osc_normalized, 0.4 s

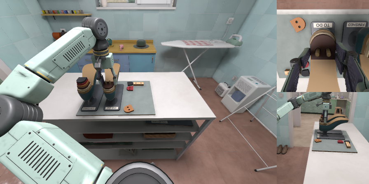R 671 173 1033, 0 0 -100, -3 100 0, 57. Camera 240 2 1342, 75 2 -66, 2 -100 0

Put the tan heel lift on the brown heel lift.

[0.000, 0.000, 0.048, 0.000, 0.000, 0.000, -0.06]
